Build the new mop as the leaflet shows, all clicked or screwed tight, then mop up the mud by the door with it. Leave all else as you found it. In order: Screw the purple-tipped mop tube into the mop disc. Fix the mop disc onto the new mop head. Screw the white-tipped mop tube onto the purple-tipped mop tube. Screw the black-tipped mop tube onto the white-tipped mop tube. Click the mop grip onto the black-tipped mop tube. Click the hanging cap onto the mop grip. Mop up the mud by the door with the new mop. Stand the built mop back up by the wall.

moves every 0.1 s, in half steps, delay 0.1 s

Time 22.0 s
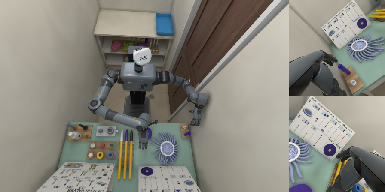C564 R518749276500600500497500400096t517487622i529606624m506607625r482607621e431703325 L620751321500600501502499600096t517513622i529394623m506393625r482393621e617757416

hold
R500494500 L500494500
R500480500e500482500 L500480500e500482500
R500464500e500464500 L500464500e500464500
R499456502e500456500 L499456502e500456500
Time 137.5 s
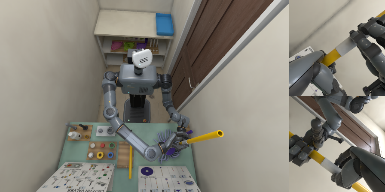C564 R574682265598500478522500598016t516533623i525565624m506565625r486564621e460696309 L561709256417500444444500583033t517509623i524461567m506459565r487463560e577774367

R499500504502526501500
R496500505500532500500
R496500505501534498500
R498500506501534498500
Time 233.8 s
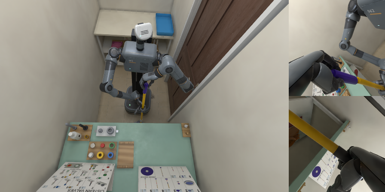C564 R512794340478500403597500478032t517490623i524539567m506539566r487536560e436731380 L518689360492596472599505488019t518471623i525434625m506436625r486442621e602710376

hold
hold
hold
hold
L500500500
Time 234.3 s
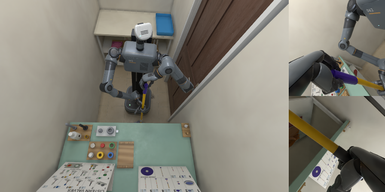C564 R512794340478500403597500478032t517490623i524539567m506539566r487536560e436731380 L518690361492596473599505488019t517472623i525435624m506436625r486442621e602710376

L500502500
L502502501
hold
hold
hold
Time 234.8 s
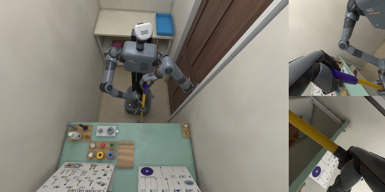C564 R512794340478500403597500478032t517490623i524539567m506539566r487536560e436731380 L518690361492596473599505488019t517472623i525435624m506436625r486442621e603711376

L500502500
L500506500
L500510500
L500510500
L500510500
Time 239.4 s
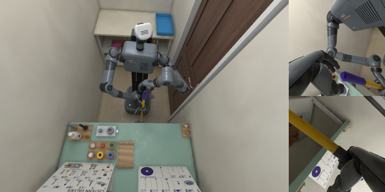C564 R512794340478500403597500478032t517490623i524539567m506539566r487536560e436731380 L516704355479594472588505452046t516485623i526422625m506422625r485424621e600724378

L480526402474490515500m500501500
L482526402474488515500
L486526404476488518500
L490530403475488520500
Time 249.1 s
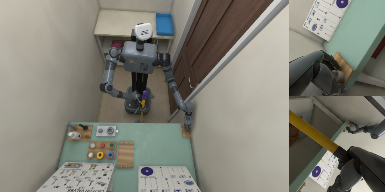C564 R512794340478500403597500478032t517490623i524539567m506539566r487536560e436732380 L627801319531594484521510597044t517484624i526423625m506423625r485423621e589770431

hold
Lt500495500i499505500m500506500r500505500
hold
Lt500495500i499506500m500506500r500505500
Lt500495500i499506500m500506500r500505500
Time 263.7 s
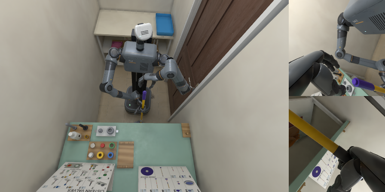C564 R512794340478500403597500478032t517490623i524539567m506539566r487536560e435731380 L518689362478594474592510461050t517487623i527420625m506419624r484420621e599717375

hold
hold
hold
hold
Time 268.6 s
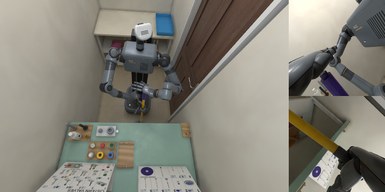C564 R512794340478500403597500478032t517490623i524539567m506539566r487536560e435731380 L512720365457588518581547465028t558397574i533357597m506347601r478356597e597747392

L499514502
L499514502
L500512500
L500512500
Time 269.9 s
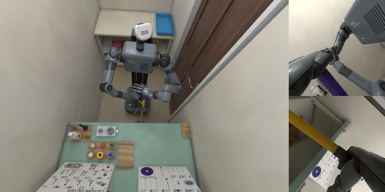C564 R512794340478500403597500478032t517490623i524539567m506539566r487536560e435731380 L512726365457588518581547465028t558397574i533357597m506347601r478356597e598750395

hold
L499506502
L499508502
L500510500
L500512500
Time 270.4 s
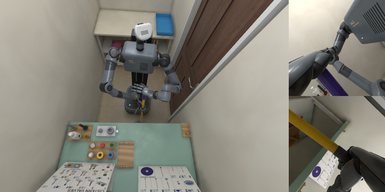C564 R512794340478500403597500478032t517490623i524539567m506539566r487536560e435732380 L512727365457588518581547465028t558397574i533357597m506347601r478356597e598750395

hold
hold
L500514500
L500516500
L500518500
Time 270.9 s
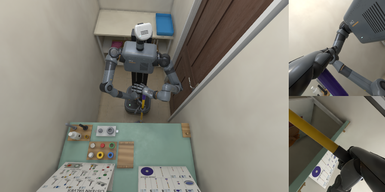C564 R512794340478499403597500478032t517490623i524539567m506539566r487536560e436732380 L512727365457589517581546465028t558397574i533357597m506347601r478356597e598750396

L501520498
L499520498
hold
L501520498
L501520498
hold
L501522498
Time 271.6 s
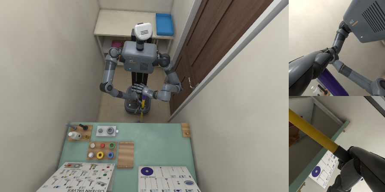C564 R512794340478499403597500478032t517490623i524539567m506539566r487536560e436732380 L512727365457589516582546464028t558397574i533357597m506347601r478356597e598750396

L499526498
L499528498
L501530498
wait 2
L499530496
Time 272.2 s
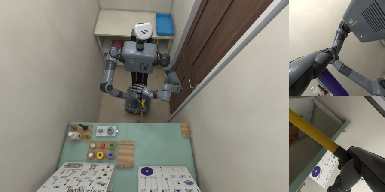C564 R512794341478498403597500478032t517490623i524539566m506539566r487536560e436732380 L512727366457589516582545464028t558397574i533357597m506347601r478356597e598750396

hold
L499524496
L499498496
L499468496
L500446492506500500500
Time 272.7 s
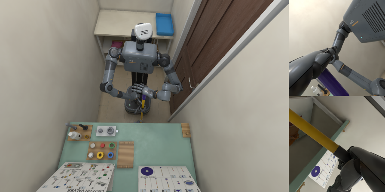C564 R512794340478499402598500478032t517490623i524539567m506539566r487536560e435732380 L512725365458589517582546465028t558397574i533357597m506347601r478356597e598749394

L503438490501500496500
L505448485500498487500
L508464475498496479500
L509478463496496472500
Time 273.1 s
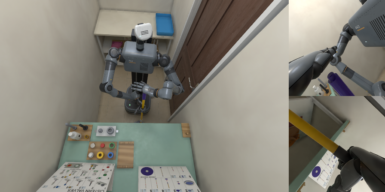C564 R512794340478500403597500478032t517490623i524539567m506539566r487536560e435731380 L513714361466593517586538466028t558397574i533357597m506347601r478356597e597739384

L512488455495498469500
L512492455494498465500
L510494455494496465500e498430466
L510494455492496464500e503416470
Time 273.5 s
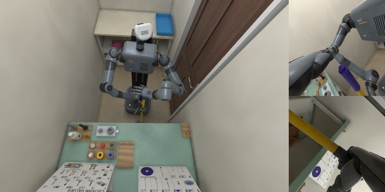C564 R512794340478500403597500478032t517490623i524539567m506539566r487536560e435731380 L516712352487598514593517466028t558397574i533357597m506347601r478356597e596729377

L512494455492496464500e503418476
L514494456494496465500e494420477
L512494455494496465500e486424479
L512494454494496465500e481430481
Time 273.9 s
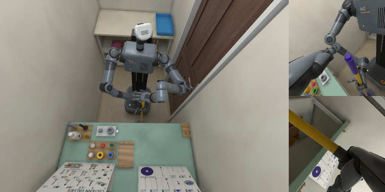C564 R512794340478500403597500478032t517490623i524539567m506539566r487536560e435731380 L520711342513599510594490469028t558397574i533357597m506347601r478356597e595711371

L512496455492496466500e478432483
L512496455492496466500e473434485
L511496457494496467500e470446489
L506498475496498480500e478466491
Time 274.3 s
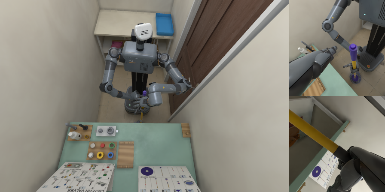C564 R512794340478500403597500478032t517490623i524539567m506539566r487536560e435731380 L524710331541591506588462473028t558397574i533357597m506347601r478356597e588694367

L502500492498500493500
hold
hold
hold
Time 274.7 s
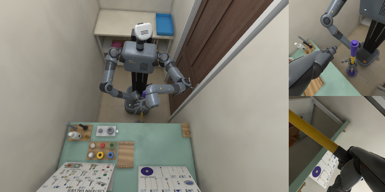C564 R512794340478500403597500478032t517490623i524539567m506539566r487536560e435731380 L524710330544590505587459473028t558397574i533357597m506347601r478356597e588692367

hold
hold
L498500501
hold
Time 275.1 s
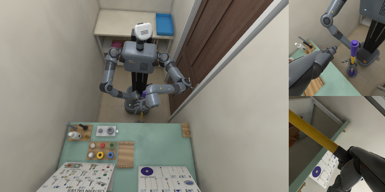C564 R512794340478500403597500478032t517490623i524539567m506539566r487536560e435731380 L524710330544590505587459473028t558397574i533357597m506347601r478356597e588692367

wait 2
Lt503502501i500502502
Lt518518511i499509510m500506506r500502502
L500500500t521546529i497522519m500517514r501509509
Lt500574543i496530522m500534520r503524518
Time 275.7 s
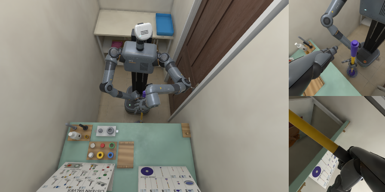C564 R512794340478500403597500478032t517490623i524539567m506539566r487536560e435731380 L524710330544590505587459473033t569406580i533362603m506351605r478357599e587692367

Lt458589540m500535517r503525517
Lt443573521i498516508m500524509r503525513
Lt454545504m500514503r502516507
hold
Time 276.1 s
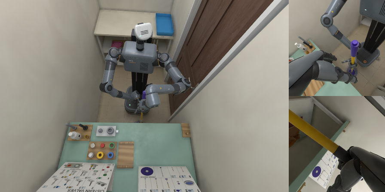C564 R512794340478500403597500478032t517490623i524539567m506539566r487536560e435731380 L524710330544590505587459473094t533500625i529391622m506388625r481387619e587692367

Lt490508498
hold
hold
L482532476492490506500t499494502i499511502m500506500r501506500e507494504
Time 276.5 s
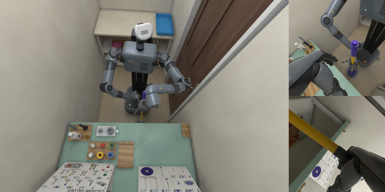C564 R512794340478500403597500478032t517490623i524539567m506539566r487536560e435731380 L524710330544590505587459473096t518513622i529393623m506393625r482393621e587692367

L465564451482478511500t499488502i498517502m500511500r501511500e506506502
L459578441478474512500t500485502i498516501m500511500r501511500e501524498
L460578440477474514500t500489500i499512500m500511500r501511500e501538498
L464574439480474517500t500491500i499511500m500511500r501511500e501546498
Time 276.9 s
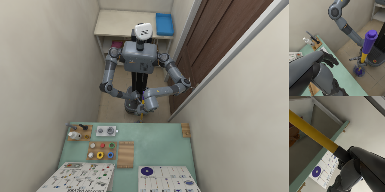C564 R512794340478500403597500478032t517490623i524539567m506539566r487536560e435732380 L517723320537593500592463492076t517500624i527411625m506404625r483404621e588696367

L468568440481474521500t500490500i499510500m500511500r501511500e500552500
L470566441480474523500t500489500i500505500m500512500r501511500e503552503
L472564441480476523500t500497500i500502500m500501500r501508500e506542506
L478560443482476524500t501479497i499514498m500506499e508544509
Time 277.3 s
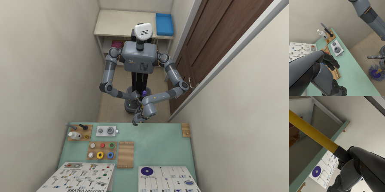C564 R512794340478500403597500478032t517490623i524539567m506539566r487536560e435731380 L510738307524597493596477514052t517488624i526421625m506418625r484418621e588706367

L484552443484476526500t500499500i500501500e511544512
L490548445483478528500t500498500i500501500m500503500r500501500
L493546448485478529500t499506500i501494500m500501500
L498540453485478529500i500497500
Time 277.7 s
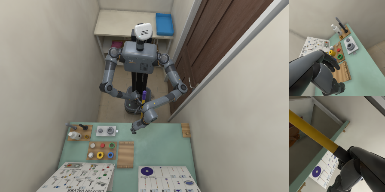C564 R512794340478500403597500478032t517490623i524539567m506539566r487536560e435731380 L506748296510599486595495530042t517482624i526425625m506421624r485421621e589713368

L503534457487478529500m500501500
L510530461487478529500t500501500
L513528464487478529500
L520524470485480529500
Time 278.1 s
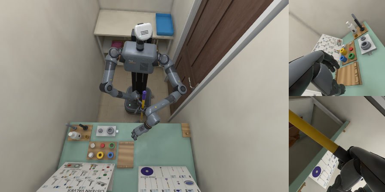C564 R512794340478500403597500478032t517490623i524539567m506539566r487536560e435731380 L506756287492597477588518545045t517484623i526422625m506422624r485421621e591722372

L524520478485480529500
L529516486485480529500
L533512494485480529500
L539510502484480526500
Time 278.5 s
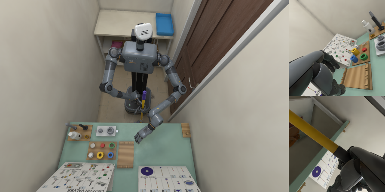C564 R512794340478500403597500478032t517490623i524539567m506539566r487536560e435731380 L510760281476591465574540554046t517485623i526422625m506422624r485421621e596732379

L541508509482480526500
L545506522478482525500
L547506537475484521500
L550504555471484518500
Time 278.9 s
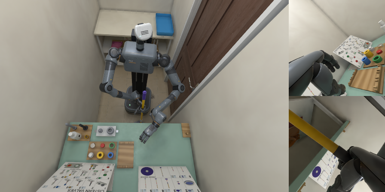C564 R512794340478500403597500478032t517490623i524539567m506539566r487536560e435731380 L519761282466579449556561557046t517485623i526422625m506422624r485421621e599747393

L552506570470486516500
L548512584470488510500
L538520593472492502500
L527536596481494494500
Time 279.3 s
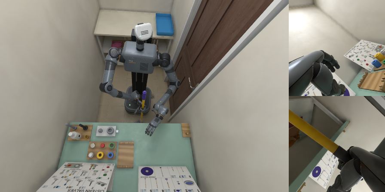C564 R512794340478500403597500478032t517490623i524539567m506539566r487536560e435731380 L530762299465560428542579545046t517485623i526422625m506422624r485421621e596765425

L515550593491496487500
L510564583505496485500
L507576573513496485500
L512582564521494487500
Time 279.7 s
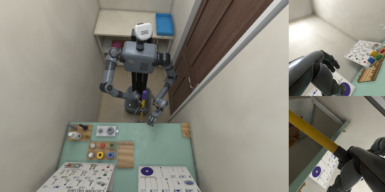C564 R512794340478500403597500478032t517490623i524539567m506539566r487536560e435731380 L534773318472561425548576544046t517485623i526422625m506422624r485421621e594767446

L518584558528490490500
L523582555532488491500
L527582554531488493500
L533580556533488494500
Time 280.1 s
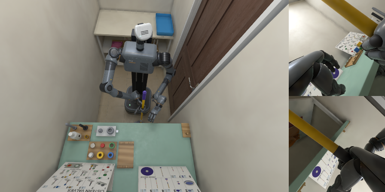C564 R512794340478500403597500478032t517490623i524539567m506539566r487536560e435731380 L539792331482576438549562562046t517485623i526422625m506422624r485421621e592766458

L537576555535486496500
L541568557535486496500
L543564559535486496500
L546558560534484498500
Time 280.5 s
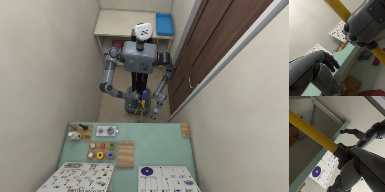C564 R512794340478500403597500478032t517490623i524539567m506539566r487536560e435731380 L547808344490590457544543579046t517485623i526422625m506422624r485421621e592763466

L548554561534484498500
L548552563534484498500
L545548558532484499500
L529530536521490500500
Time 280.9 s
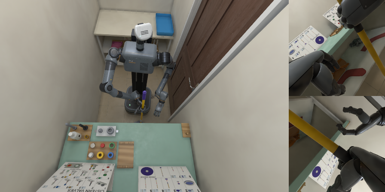C564 R512794340478500403597500478032t517490623i524539567m506539566r487536560e435731380 L557820358495598480534520592046t517485623i526422625m506422624r485421621e594759473

L511510512
hold
hold
hold
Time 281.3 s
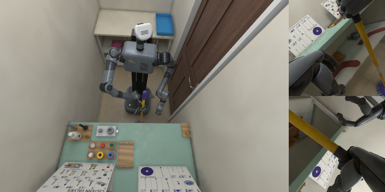C564 R512794340478500403597500478032t517490623i524539567m506539566r487536560e435731380 L560822361495599486531515594046t517485623i526422625m506422624r485421621e594758473

hold
L498538506506490508500
L496578511512480516500
L494596513515476519500
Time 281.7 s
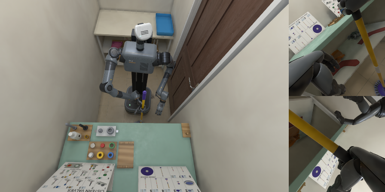C564 R512794340478500403597500478032t517490623i524539567m506539566r487536560e435731380 L560831363490599490523512597046t517485623i526422625m506422624r485421621e590760473

L495594511513476519500
L496596511513476519500
L498594514515476519500
L498594514515474519500
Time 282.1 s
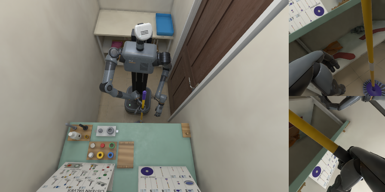C564 R512794340478500403597500478032t517490623i524539567m506539566r487536560e435731380 L558849365479598497507505600046t517485623i526422625m506422624r485421621e583765470

L498594512513474519500
L496594513513476519500
L496594513513476519500
L498594514515476519500
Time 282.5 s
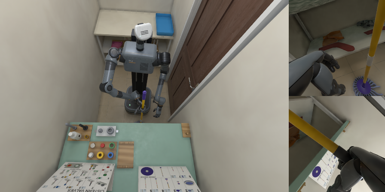C564 R512794340478500403597500478032t517490623i524539567m506539566r487536560e435731380 L557869368465594502488494599046t517485623i526422625m506422624r485421621e576770464

L496594513515476519500
L496596513513476519500
L496590513514478517500
L503554509510486509500
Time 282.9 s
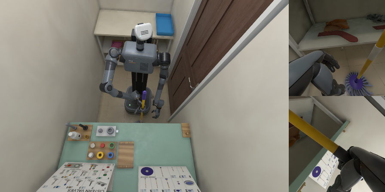C564 R512794340478500403597500478032t517490623i524539567m506539566r487536560e435731380 L555892372450586503471479593046t517485623i526422625m506422624r485421621e574774445

hold
hold
L499500502
hold
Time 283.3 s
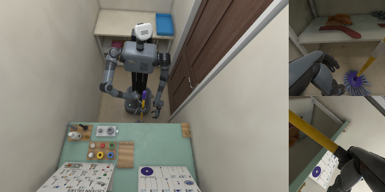C564 R512794340478500403597500478032t517490623i524539567m506539566r487536560e435731380 L556894372449586504469478592046t517485623i526422625m506422624r485421621e575774443

hold
hold
hold
R502482488504500499500 L509472492497504495500
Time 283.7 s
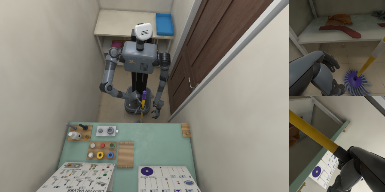C564 R512794340478500403597500478032t517490623i524539567m506539566r487536560e435731380 L556894372449586504469477592046t517485623i526422625m506422624r485421621e575774443

R504464474 L522446484495506490500
R506454468507500498500 L529436482492508485500
R500458473507502498500 L528436484492508485500
R482466482506508500500 L528434484491508487500
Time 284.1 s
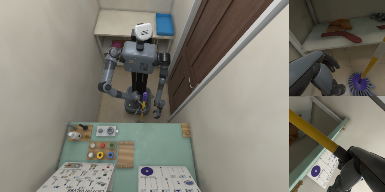C564 R512787335477503403597501477032t517490623i524539567m506539566r487536560e434727378 L560883369456590503472484595046t517485623i526422625m506422624r485421621e573774451

R461476492504516499500e479484500 L529436482493508488500
R439484500502524499500e475496507 L526436483493508488500
R422492509502530501500e467506513 L526436483493508488500
R414498513502532501500e463512518 L524436482491508487500
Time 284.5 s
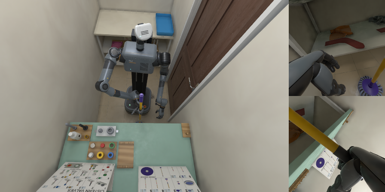C564 R502783333464504407593501464032t517490623i524540566m506539566r487536560e429724378 L567869365465594500477491597046t517485623i526422625m506422624r485421621e575771459

R414500515502532501500e465512519 L524436482491508487500
R414498513502532499500e464514522 L527436481493508488500
R414498513502534499500e454526534 L527436481494508486500
R414498513502534501500e453526538 L526436483494508486500
